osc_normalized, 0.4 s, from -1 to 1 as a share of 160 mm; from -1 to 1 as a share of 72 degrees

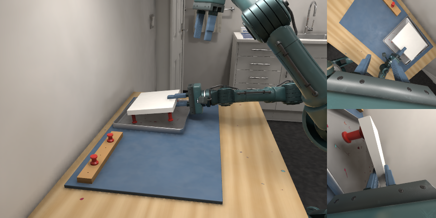R 629 250 81, 78 61 -14, 11 8 99, 18. L 457 278 347, 6 15 -99, 94 -35 0, 58. Base. Camera -144 966 457, 70 -61 -36, -66 -75 0

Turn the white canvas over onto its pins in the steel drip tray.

[0.003, -0.005, 0.001, 0.003, -0.001, -0.002, -0.27, 0.000, 0.000, 0.000, 0.000, 0.000, 0.000, -0.06, 0.000, 0.000, 0.000]
